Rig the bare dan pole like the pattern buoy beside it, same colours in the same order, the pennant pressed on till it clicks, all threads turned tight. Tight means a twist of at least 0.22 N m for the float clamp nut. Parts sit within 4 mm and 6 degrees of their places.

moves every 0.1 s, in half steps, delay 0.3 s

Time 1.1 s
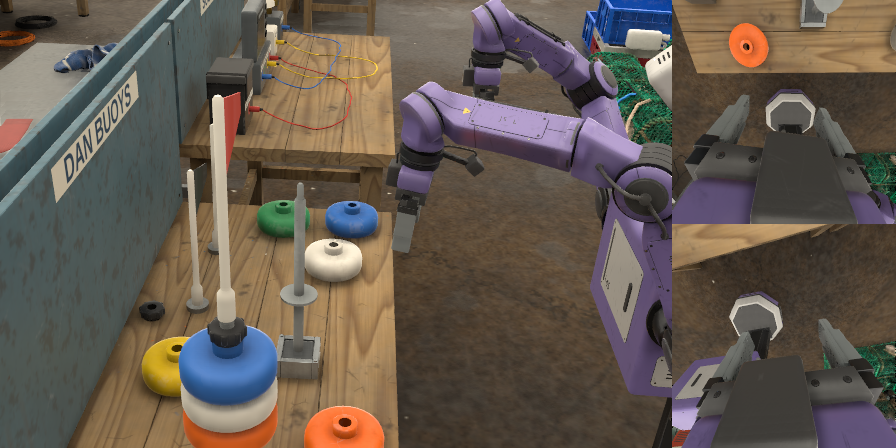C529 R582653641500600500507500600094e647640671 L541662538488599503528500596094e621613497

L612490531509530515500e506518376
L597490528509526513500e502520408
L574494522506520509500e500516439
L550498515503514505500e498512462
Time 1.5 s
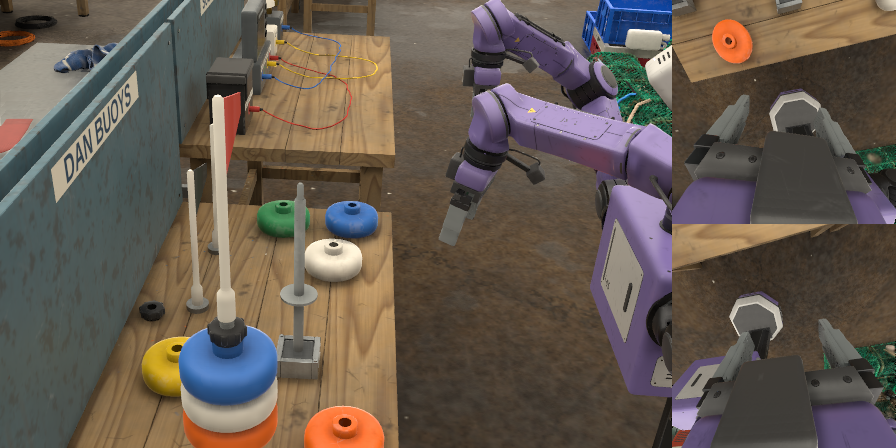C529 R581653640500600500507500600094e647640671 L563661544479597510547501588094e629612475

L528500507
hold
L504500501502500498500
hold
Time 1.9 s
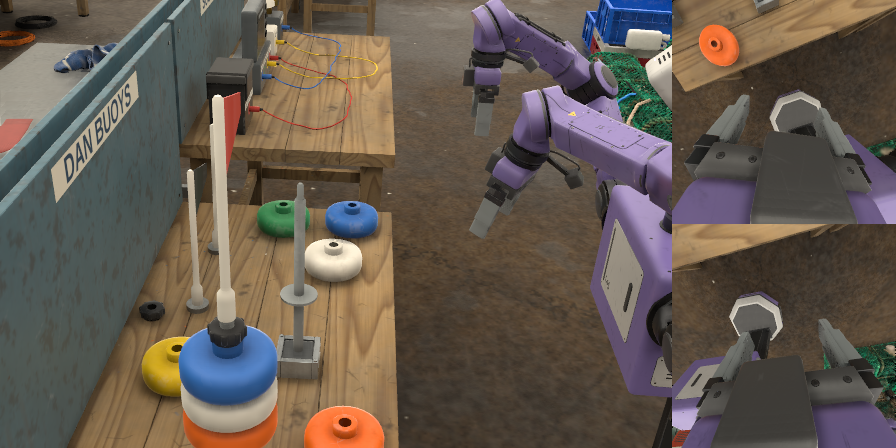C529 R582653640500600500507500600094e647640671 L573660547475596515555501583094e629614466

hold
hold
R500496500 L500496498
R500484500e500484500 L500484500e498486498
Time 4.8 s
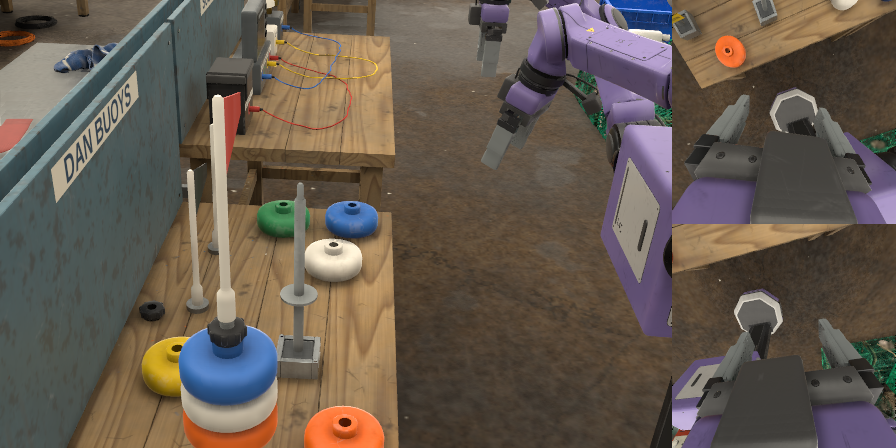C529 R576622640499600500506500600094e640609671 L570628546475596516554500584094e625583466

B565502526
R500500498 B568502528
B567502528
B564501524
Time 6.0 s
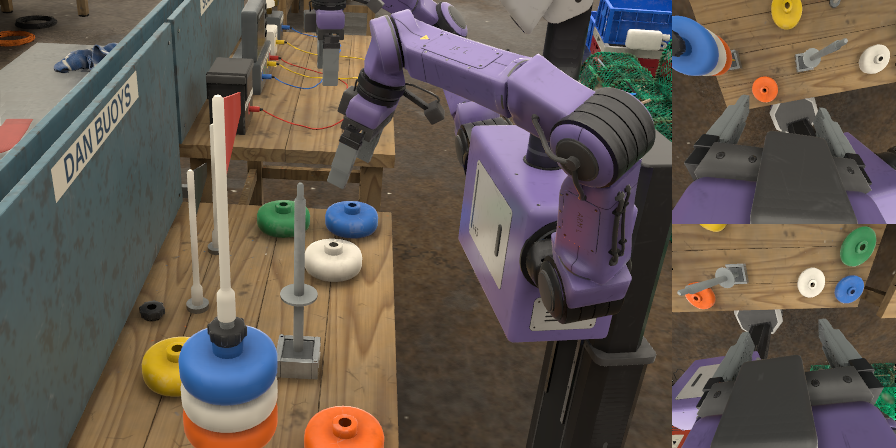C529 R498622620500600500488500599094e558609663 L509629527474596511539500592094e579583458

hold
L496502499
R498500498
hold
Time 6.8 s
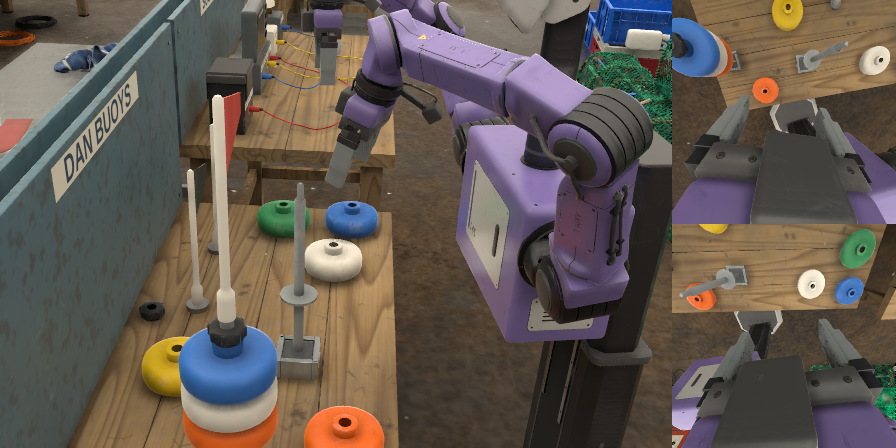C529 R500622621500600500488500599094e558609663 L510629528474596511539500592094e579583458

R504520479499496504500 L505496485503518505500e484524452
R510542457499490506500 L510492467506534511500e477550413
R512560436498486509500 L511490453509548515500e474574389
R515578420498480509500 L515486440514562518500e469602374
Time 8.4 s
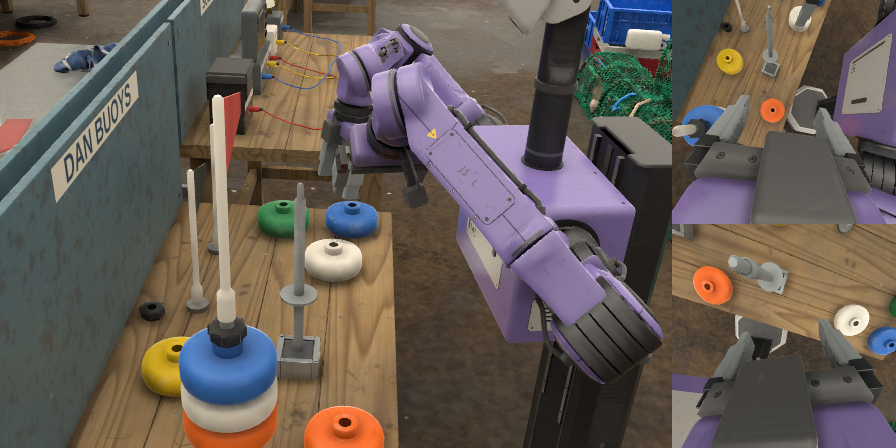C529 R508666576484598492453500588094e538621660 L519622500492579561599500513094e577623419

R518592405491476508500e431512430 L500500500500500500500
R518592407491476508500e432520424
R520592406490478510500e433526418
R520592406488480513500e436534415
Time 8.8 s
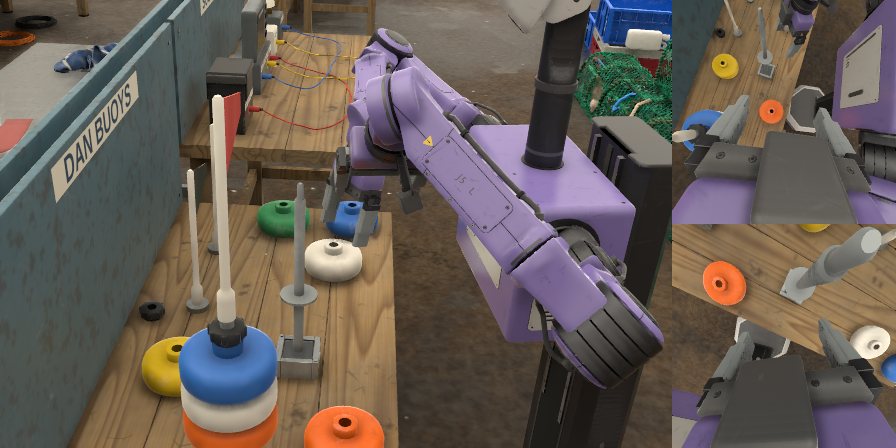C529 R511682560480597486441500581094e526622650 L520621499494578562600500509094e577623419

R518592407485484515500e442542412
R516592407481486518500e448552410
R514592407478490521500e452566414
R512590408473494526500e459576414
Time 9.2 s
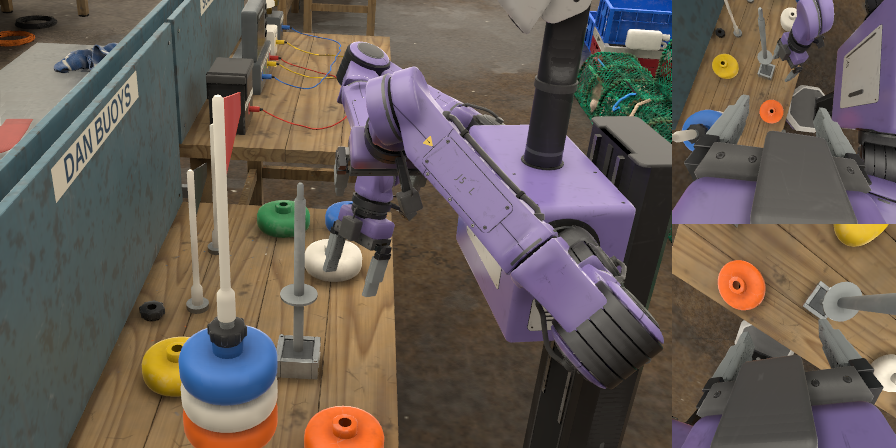C529 R514698543477595478431500572094e515627635 L520621499494578562600500509094e577623419

R511586412469496529500e469588414
R509576421467500531500e477592425
R507566433469504529500
R506554446473506526500
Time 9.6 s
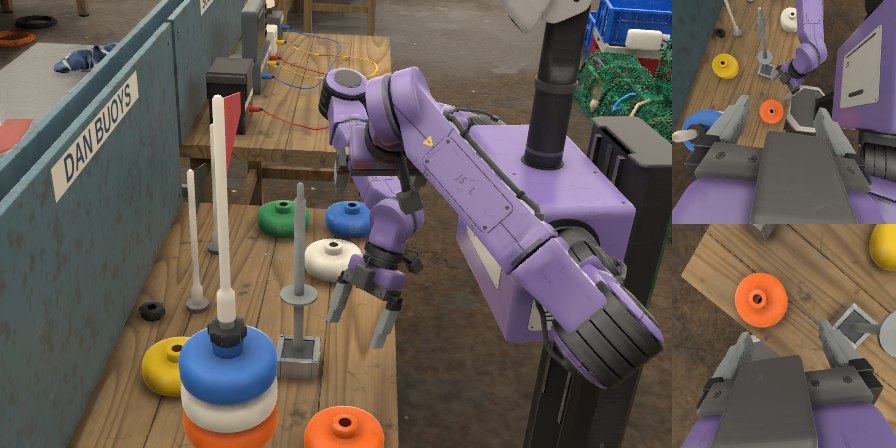C529 R517716525464585462427500568094e507639619 L520621499494578562600500509094e577623419

R504542458476506523500
R502528471483504518500
R501518484488502513500
R498510492
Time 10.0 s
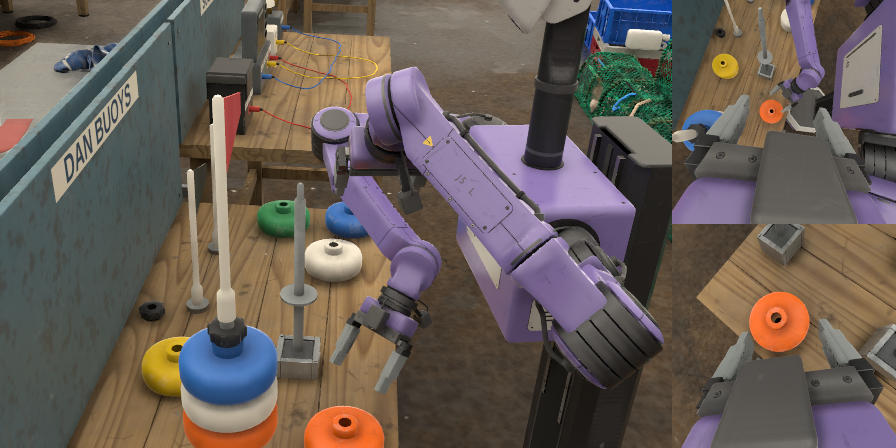C529 R518726514451571449428500570094e505654609 L520621499494578562600500509094e577623419

hold
hold
hold
hold
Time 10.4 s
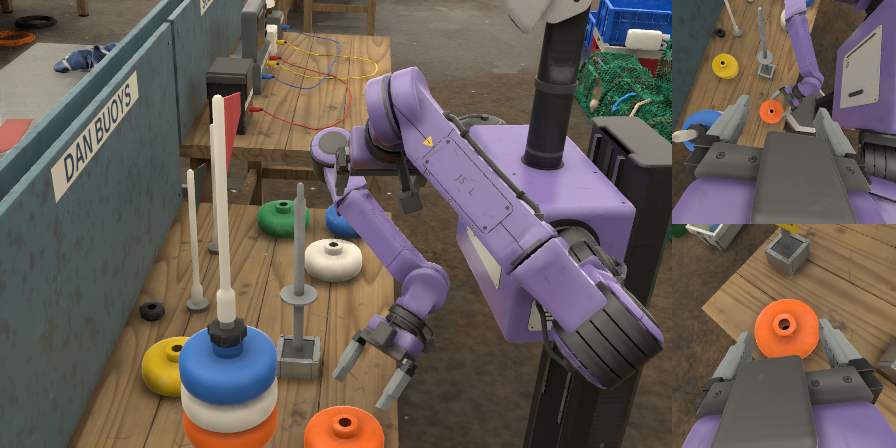C529 R518728512447566446429500570094e506659606 L520621499494578562600500509094e577623419

hold
R493508495500500500472
R487518486
R477532476
R472540471
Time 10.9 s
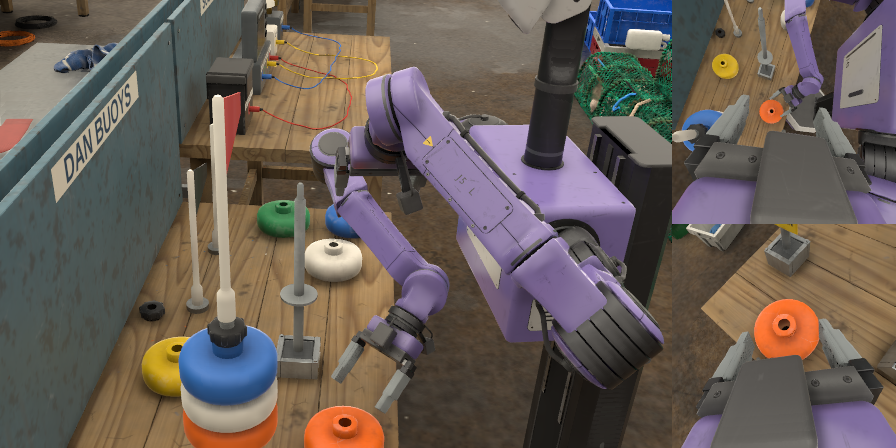C529 R518729512447566446429500570067e506659606 L520621499494578562600500509094e577623419

R472542471
R475540478
R483532485
R490524490
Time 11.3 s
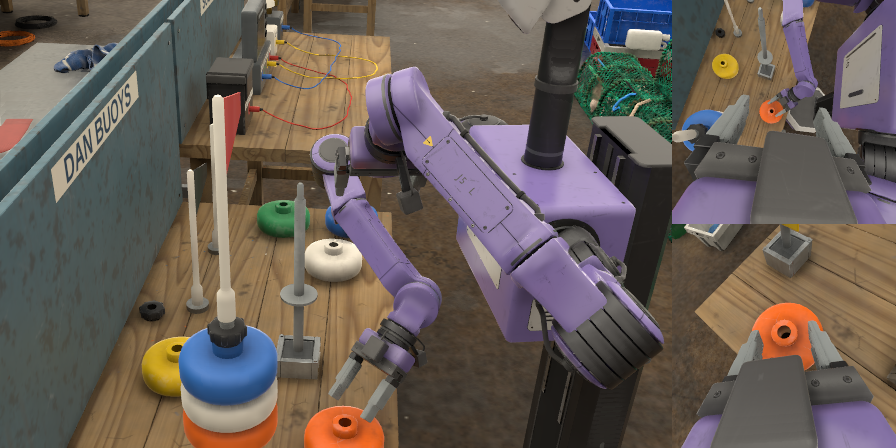C529 R513736507447566446429500570066e506661603 L520621499494578562600500509094e577623419

R495514495
hold
hold
hold
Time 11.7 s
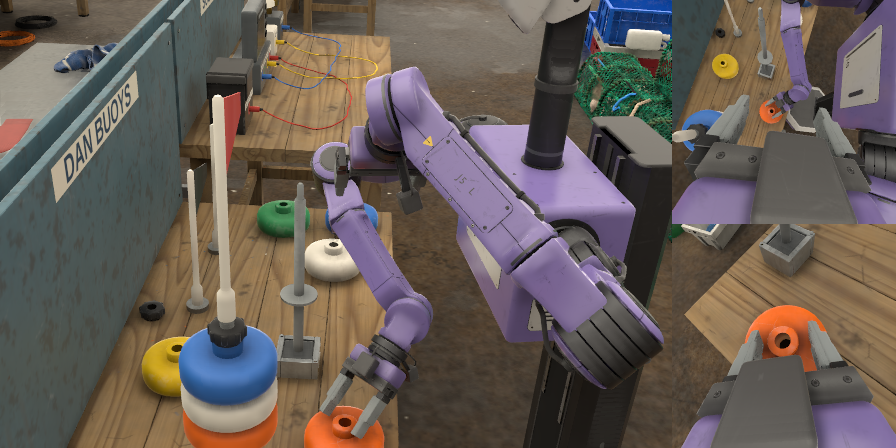C529 R511740505447566446429500570066e507664600 L520621499494578562600500509094e577623419

R500500500500502500460
R500500500500502500460
R502500500500500500460
R500500500500500500490
R500500500500500500490
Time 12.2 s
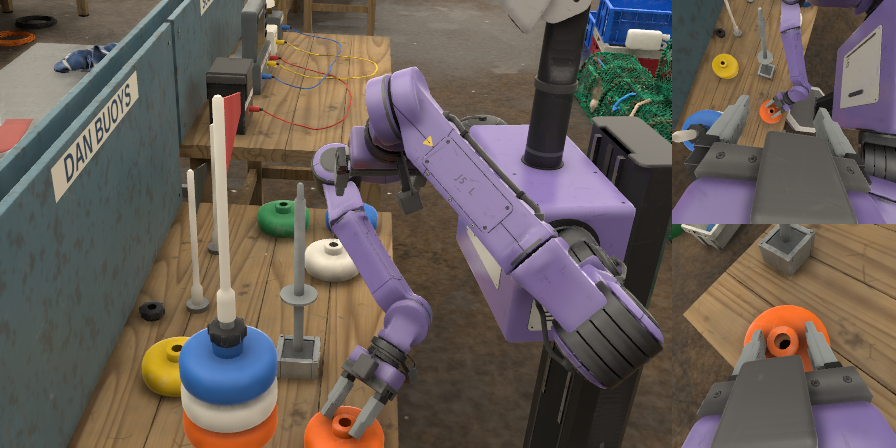C529 R511740505447566447429500571043e507664600 L520621499494578562600500509094e577623419

R500500500500500500490
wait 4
R500486502
R503470504
R503440505
R504416507500498500500
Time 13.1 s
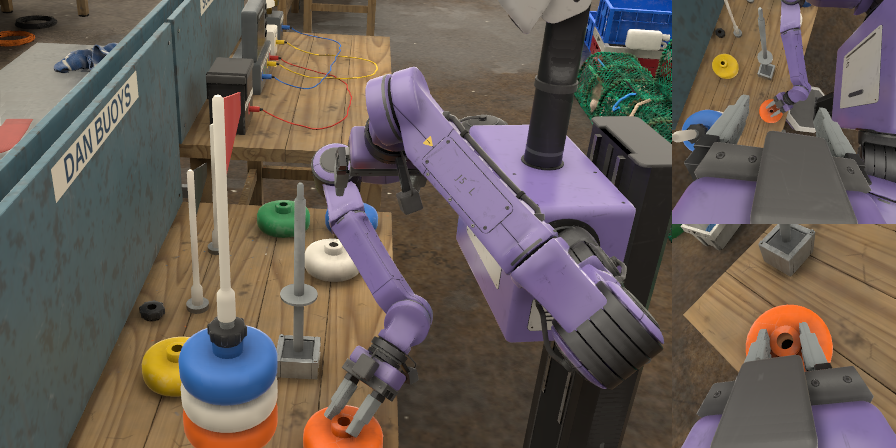C529 R511739505447566447429500571043e507664600 L520621499494578562600500509094e577623419

R498394511500496500500
R495384515500492500500
R490378520500488500500
R484374524500484502500e508408572
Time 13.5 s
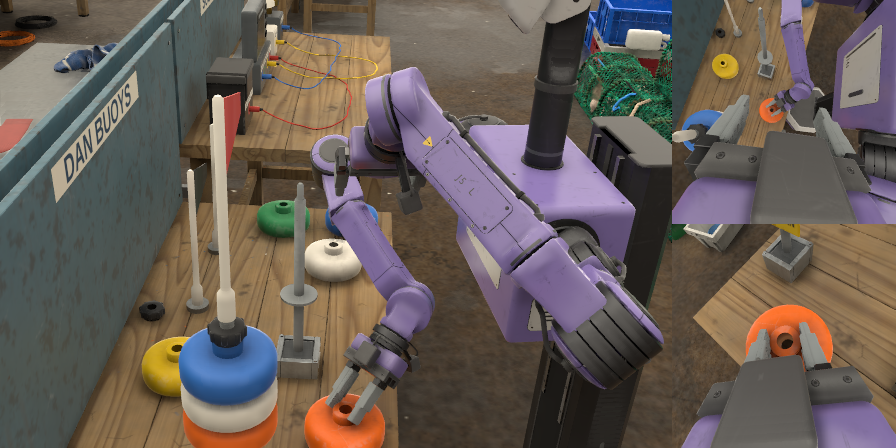C529 R511727506448566446428500570043e505655604 L520621499494578563600500509094e577623419

R481372526500482502500
R481370526500480500500
R481370526500480500500
R481370526500480500500
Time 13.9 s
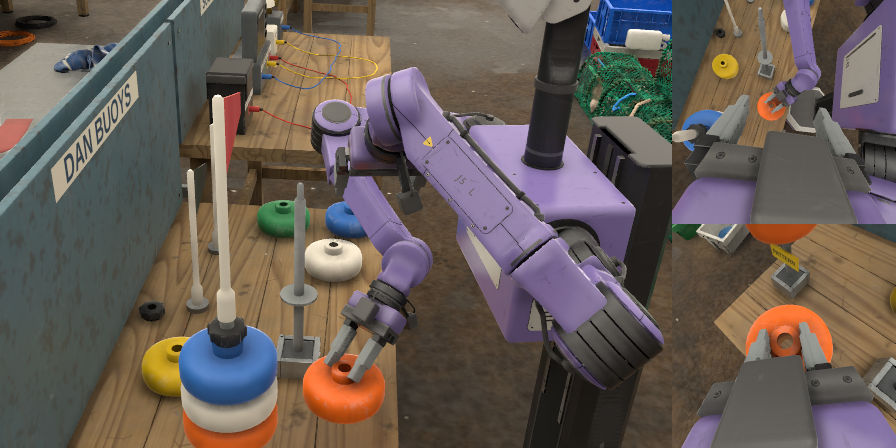C529 R509705510452566442423500563043e506639615 L520621499494578563600500509094e577623419

R483370526500480500500e549432580
R483370528498480500500
R486370531498480500500
R486370533498478500500e550472569
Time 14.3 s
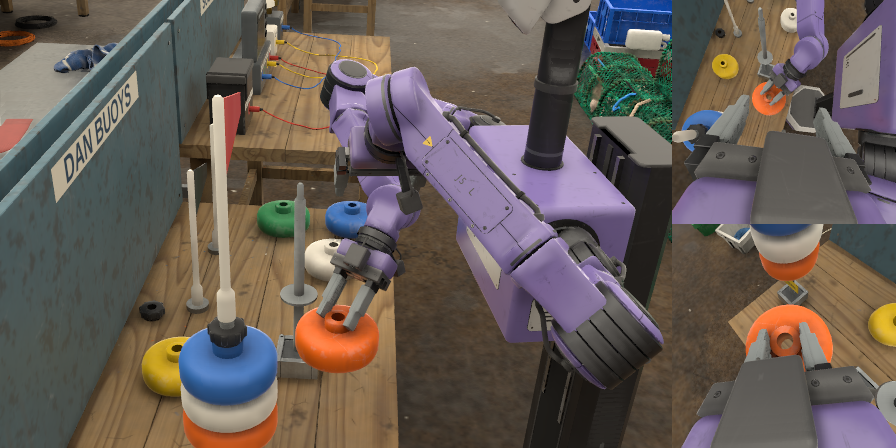C529 R506682515460566437416500554043e514624630 L520621499494578563600500509094e577623419

R489370537500476500500e543488563
R491372538500476500500e536500556
R496374544500476500500e532504549
R498380551500474500500e527512544
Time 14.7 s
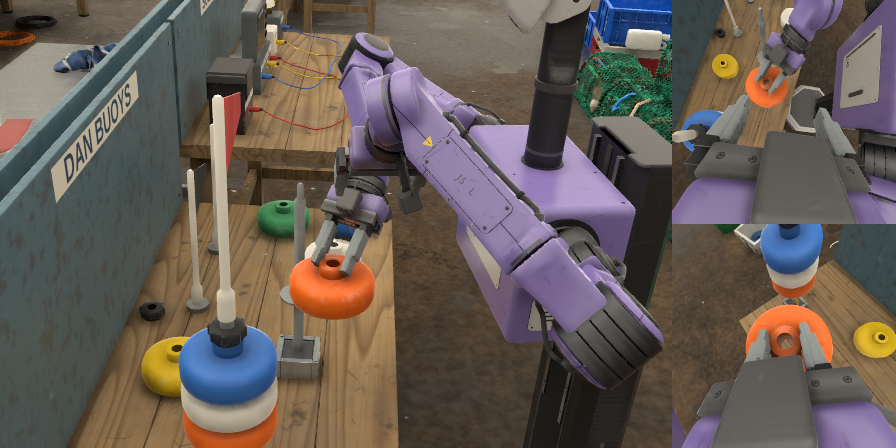C529 R504660521468566432409500542043e523619642 L520621499494578563600500509094e577623419

R492396565500476498500
R483420577500478498500
R473448589498484498500
R464468595498486500500
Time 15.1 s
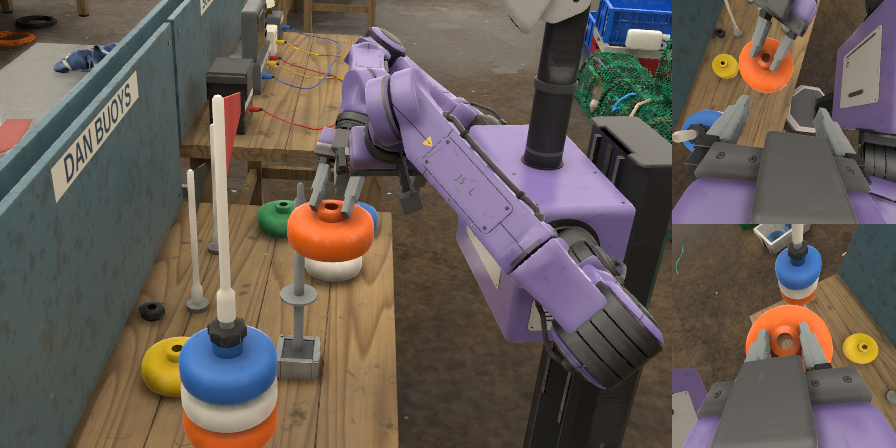C529 R504641528477566429405499530043e528620650 L520621499494578563600500509094e577623419

R458486598500490500500
R454498599502492500500
R457504592e528540537
R461506581500496500500
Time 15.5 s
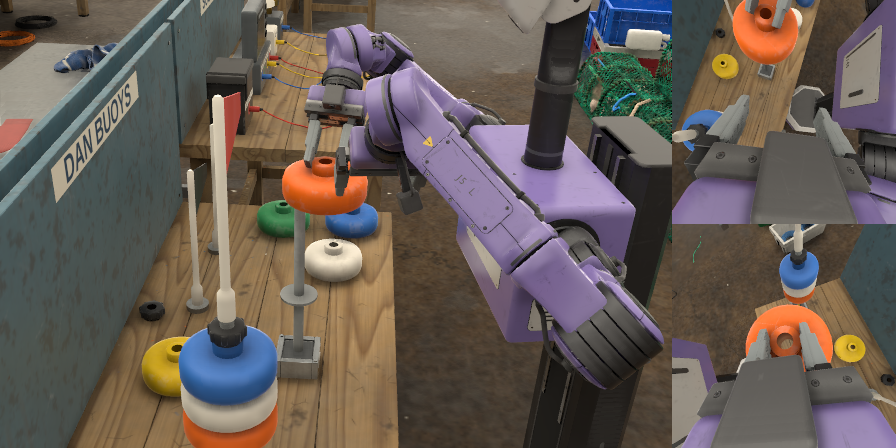C529 R499632543485565426402500520043e534626660 L520621499494578563600500509094e577623419

R471504561
R480504541500498500500
R488506521
R495512507
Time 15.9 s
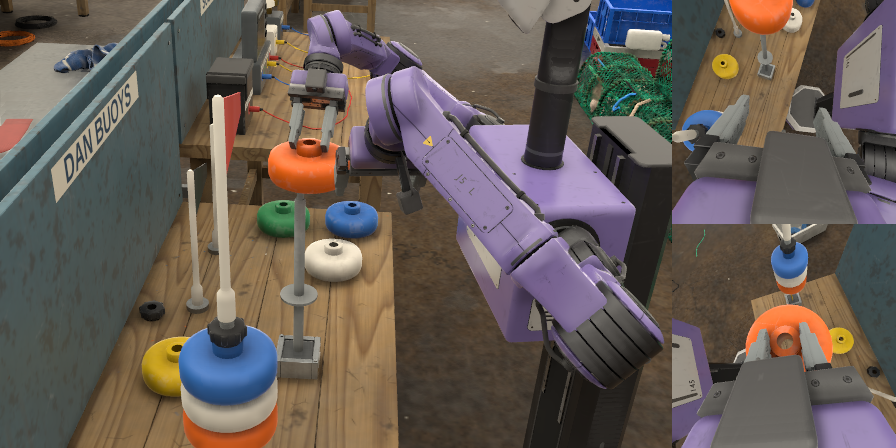C529 R492632559487566426401500517043e539632665 L520621499494578562600500509094e577623419

hold
R500506500
hold
hold
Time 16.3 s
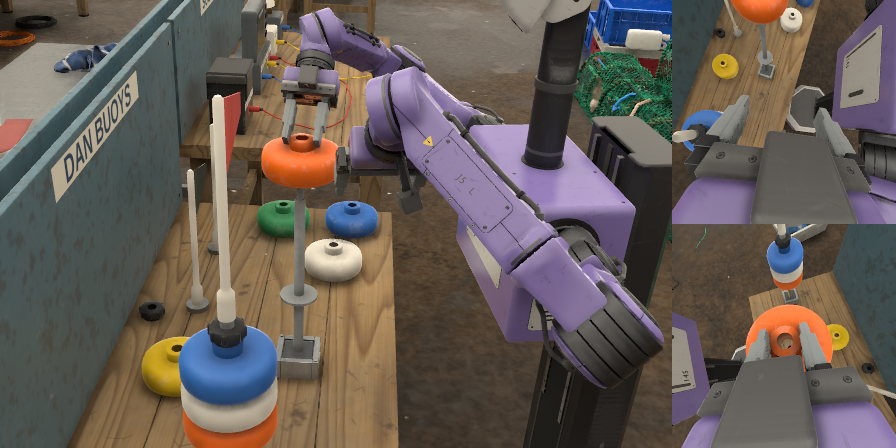C529 R490634563488566426401500516043e540634666 L520621499494578562600500509094e577623419

hold
R500508498
R500520498
R500536498
R500548498
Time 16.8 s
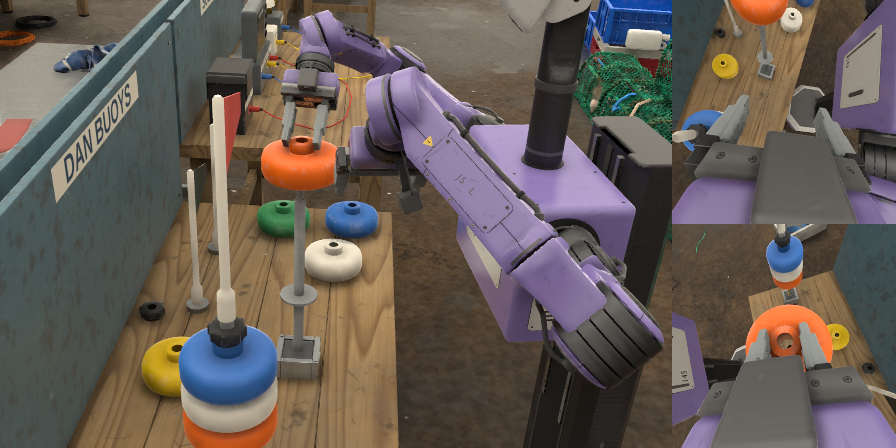C529 R490634563488566426401500516043e540634667 L520621499494578562600500509094e577623419

R500558500
R500562500
R500564500
R500566500
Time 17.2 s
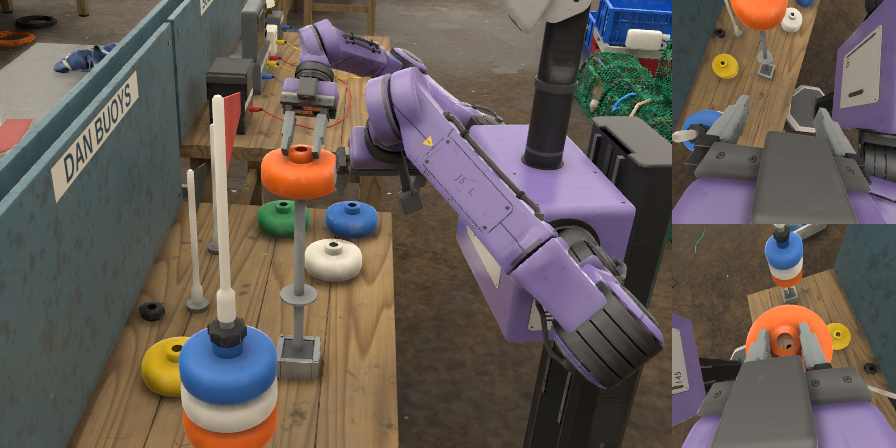C529 R490641562488566426401500516043e541636668 L520621499494578562600500509094e577623419

R500578500
R500592502
R500606502
R500614502
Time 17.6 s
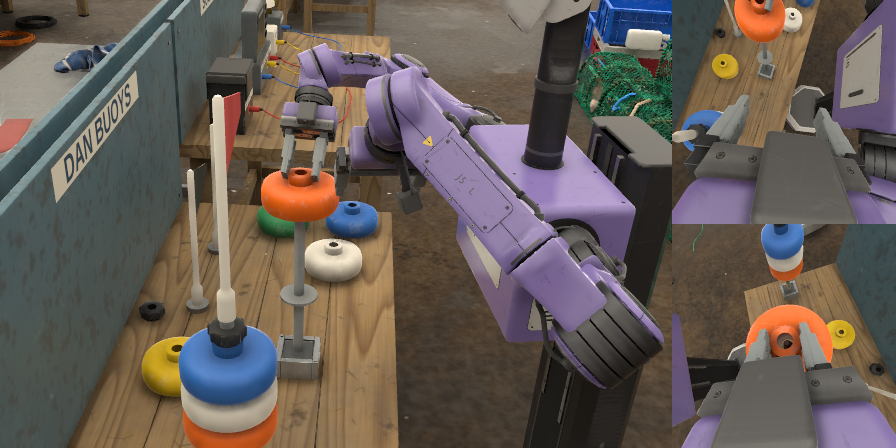C529 R490652562488566426401500516043e543640670 L520621499494578562600500509094e577623419

R500618500e508536509
R500616500
R502606500
R500594502 L500500500
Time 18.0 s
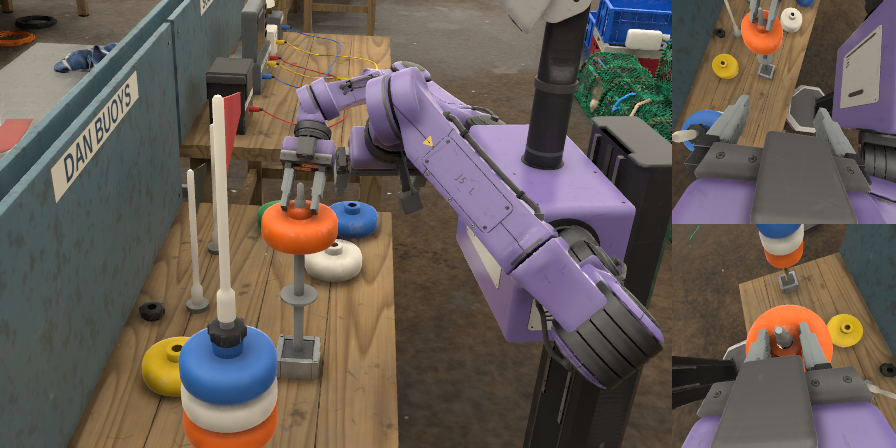C529 R490674562488565425401500516043e545645671 L520621499494578562600500509094e577623419

R500572502
R500554502
R500536500
R500526500
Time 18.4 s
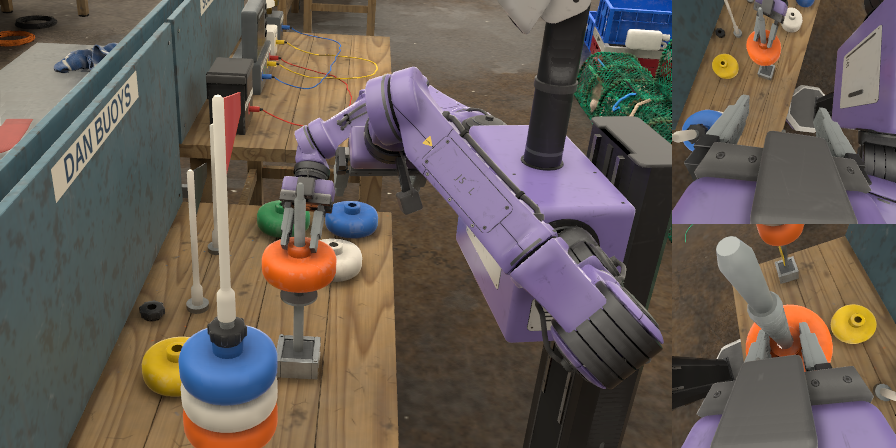C529 R490690562488565425401500516043e545649672 L520621499494578562600500509094e577623419

R500516500
hold
hold
hold
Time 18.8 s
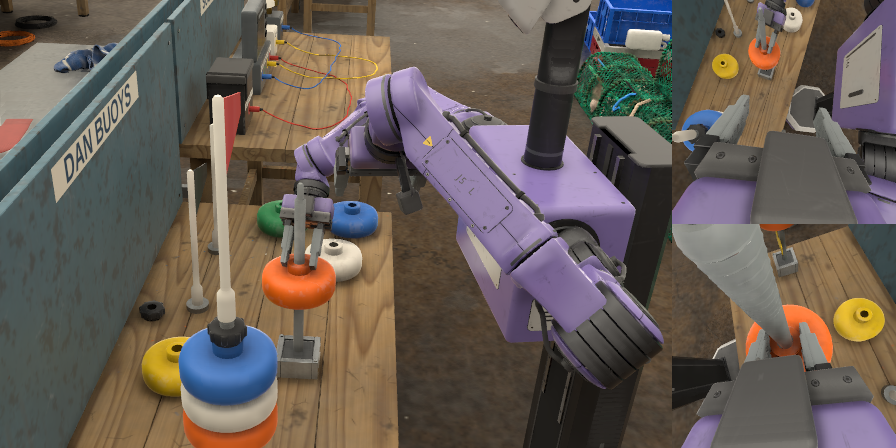C529 R490696562488566426401500516043e545650671 L520621499494578562600500509094e577623419

R502504500500500498540
R502502502500500500540
R502496510500500500537
R505488526
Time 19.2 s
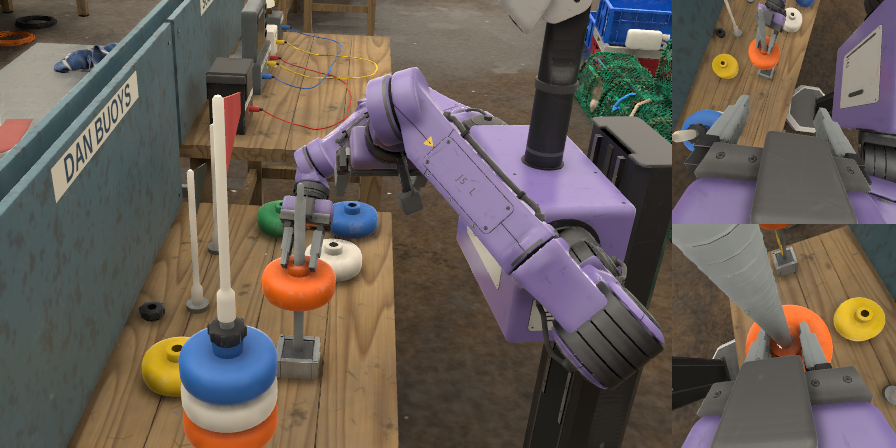C529 R490696562488565425401500516044e545650671 L520621499494578562600500509094e577623419

R509480553
R512474579500502500500
R514482603498506500500
R519496615494512501500
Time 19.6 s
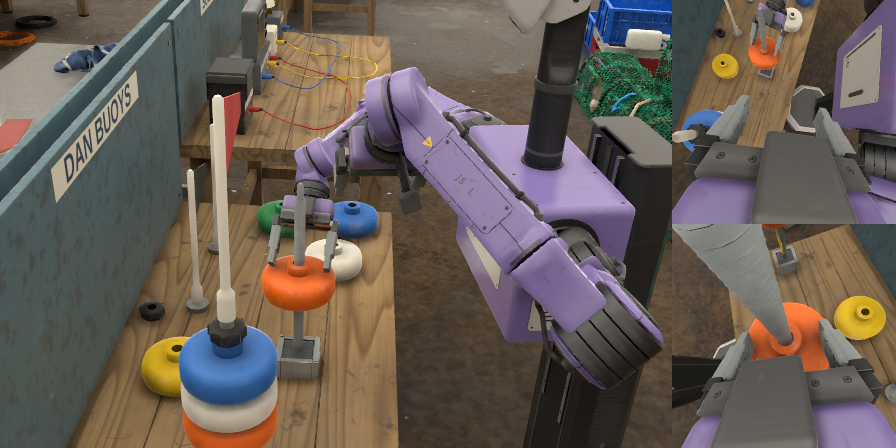C529 R491696565488566426401500516094e549650673 L520621499494578562600500509094e577623419

R520518620492518502500
R520532620492522502500
R517542619492522502500e621504504
R517546619492522502500e611498496
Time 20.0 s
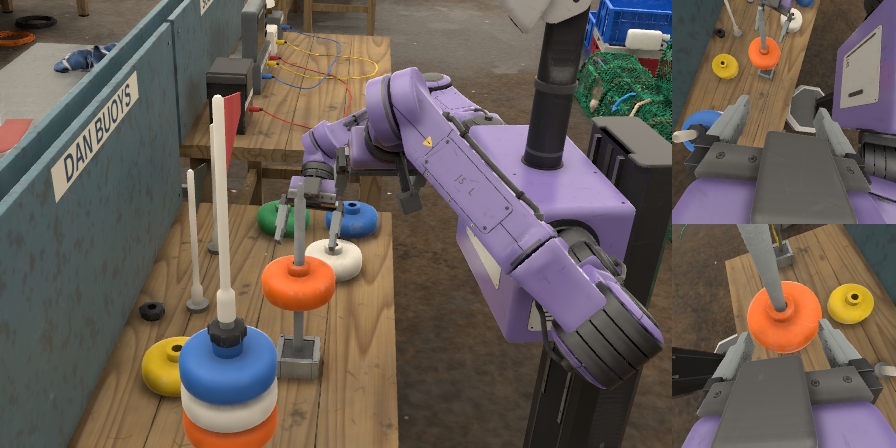C529 R494694585482563425403500523094e569651679 L520621499494578563600500509094e577623419

R516546619492524502500
R517546619493524504500
R517544617493524504500
R519544617493524504500
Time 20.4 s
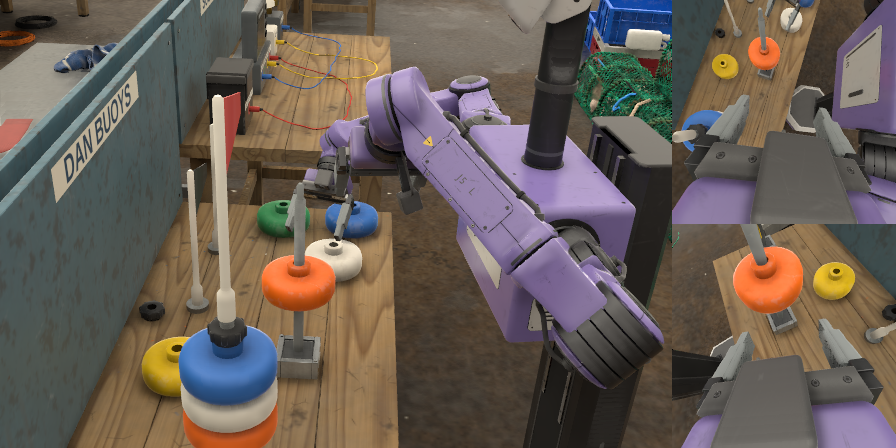C529 R496700604472560425406500534094e589652678 L520621499494578563600500509094e577623419

R519546617495524503500
R521550618496524501500
R527554615500524500500
R530556612504526497500
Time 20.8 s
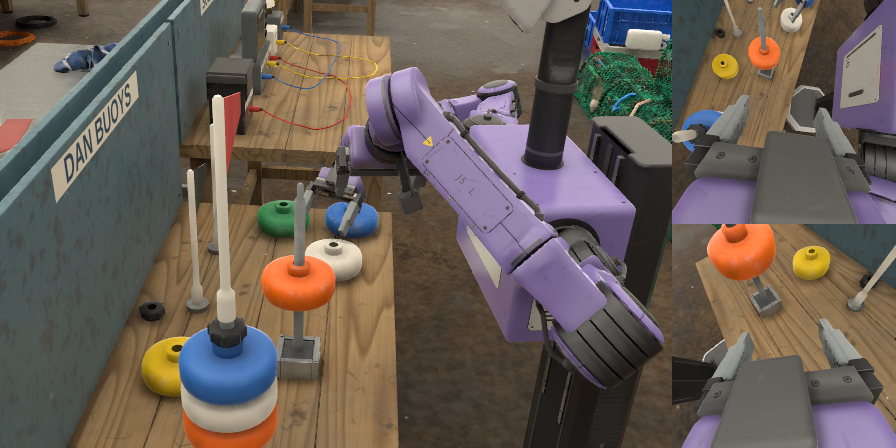C529 R500709627458555427413500550094e603654675 L520621499494578563600500509094e577623419

R536558609507526495500
R539558602511524492500
R538554588512520489500
R534546571512516489500
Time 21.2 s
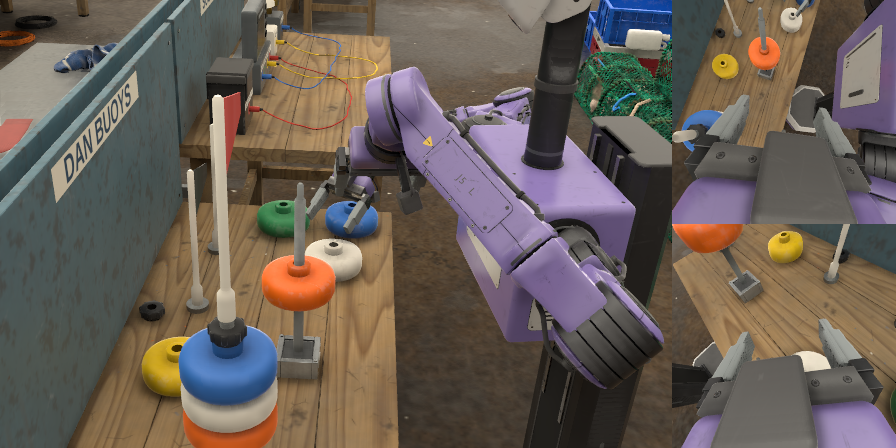C529 R505719647448556435422500562094e611656671 L520621499494578562600500509094e577623419

R526534550511512492500
R518522531507508495500
R509512515
R503506505502502498500
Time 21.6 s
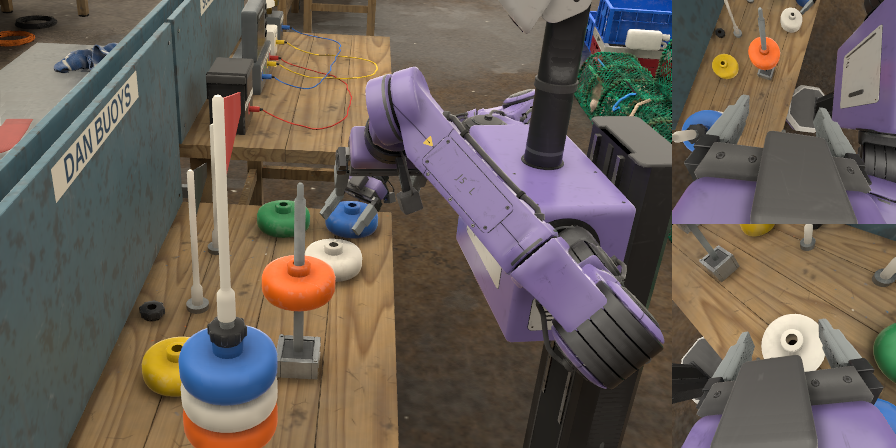C529 R511726660445562444428500570094e614655670 L520621499494578562600500509094e577623419

hold
R500500500
hold
R500500498500500500472
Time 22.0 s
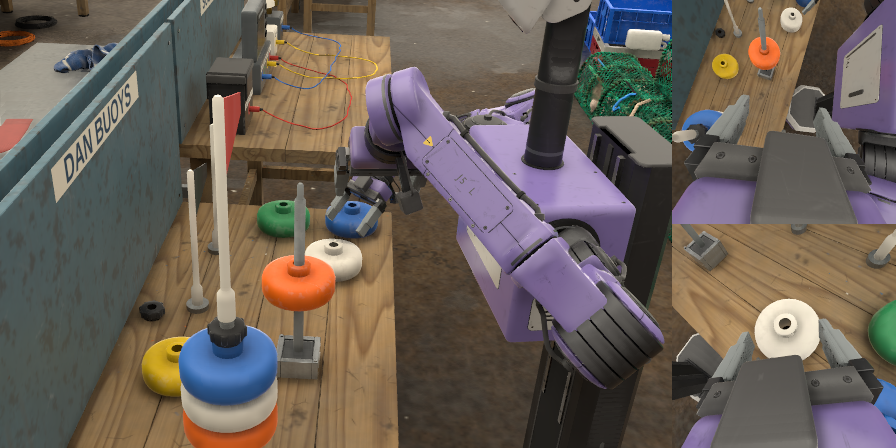C529 R513729663445565447430500572094e614655669 L520621499494578562600500509094e577623419

R495506493
R485516487
R475528476
R467538470
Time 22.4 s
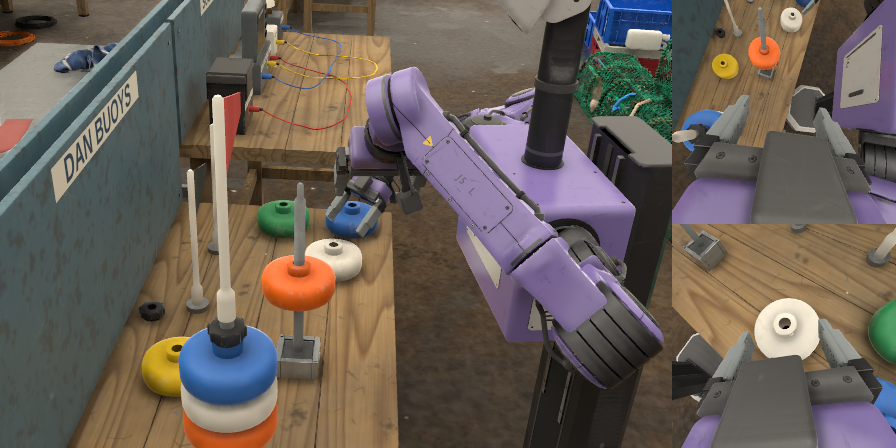C529 R513729662445565447430500572066e614655669 L520621499494578562600500509094e577623419

R470540471
R475536476
R485530485
R490524490
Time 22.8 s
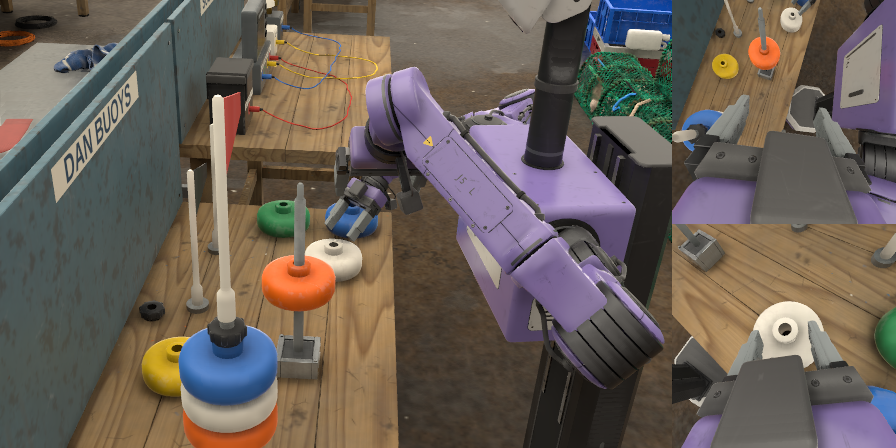C529 R508734658445564447430500572066e609657672 L520621499494578562600500509094e577623419

hold
hold
hold
hold
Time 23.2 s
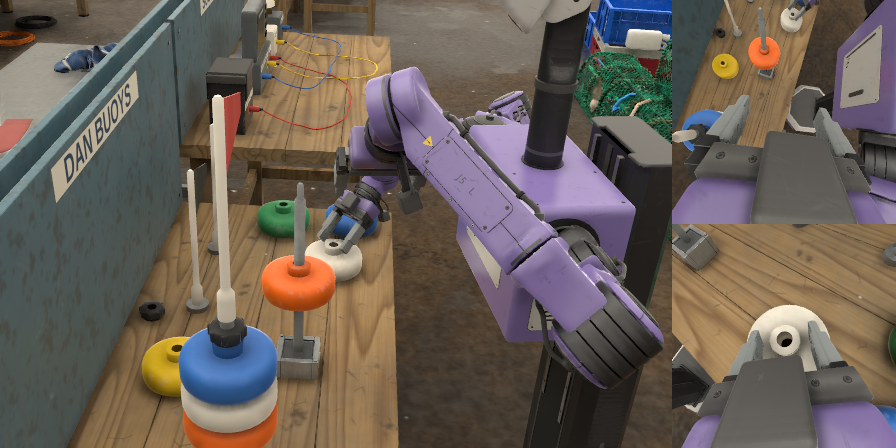C529 R505739656445564447430500572066e606659673 L520621499494578562600500509094e577623419

R500500500500500500460
R500500500500500500460
R500500500500500500460
R500500500500500500490
R500500500500500500490
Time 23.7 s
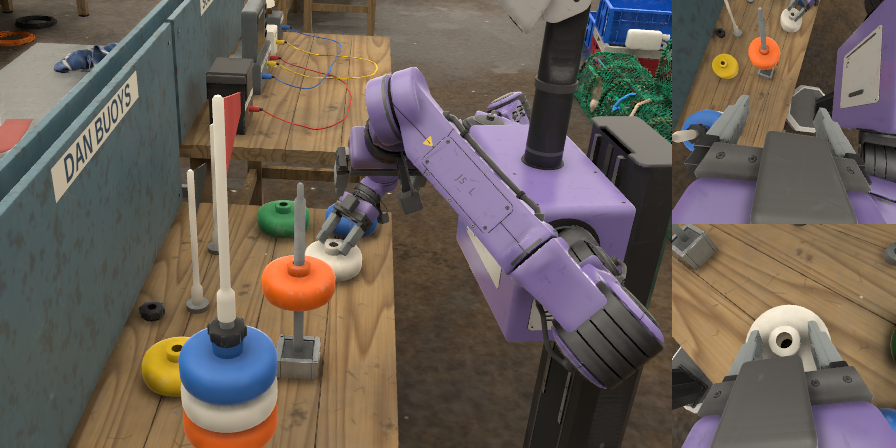C529 R505740656445565447430500572043e606659673 L520621499494578562600500509094e577623419

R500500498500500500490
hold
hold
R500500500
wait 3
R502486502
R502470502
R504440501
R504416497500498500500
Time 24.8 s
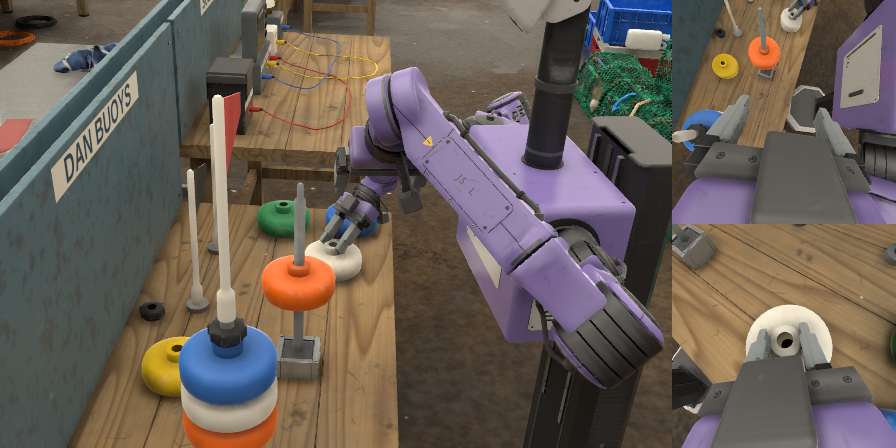C529 R505738656445565447430500572043e606659673 L520621499494578562600500509094e577623419

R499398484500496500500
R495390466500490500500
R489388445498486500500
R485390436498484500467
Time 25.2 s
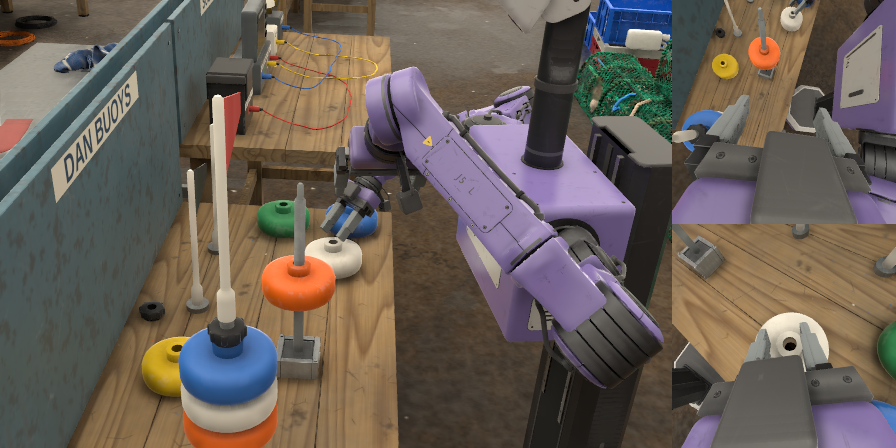C529 R506724654446565447430500571036e610653672 L520621499494578562600500509094e577623419

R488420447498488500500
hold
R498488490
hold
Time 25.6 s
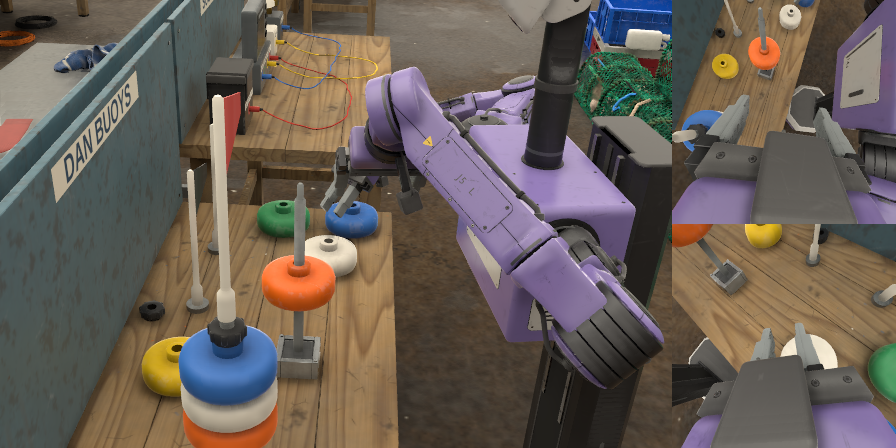C529 R504708646450565443424500566000e611647671 L520621499494578562600500509094e577623419

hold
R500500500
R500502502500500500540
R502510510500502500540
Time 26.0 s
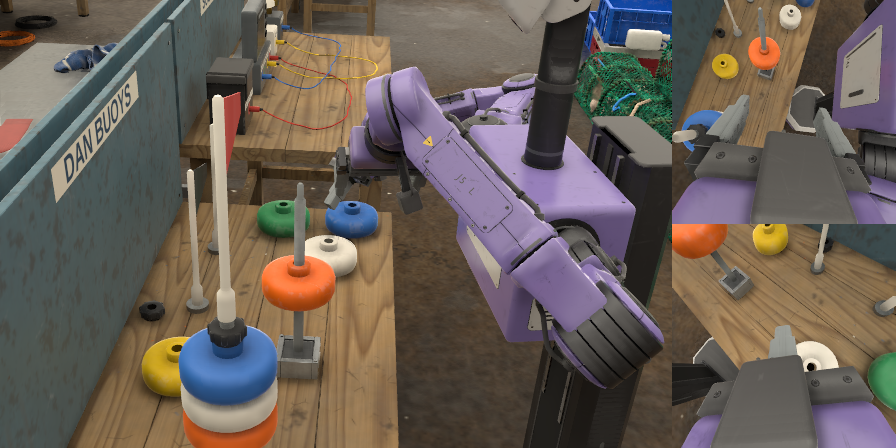C529 R503706644451565442424500565000e611647671 L520621499494578562600500509094e577623419

R506522521500504500540
R512542542500508500540
R516558562500510500540
R521572575498514502525
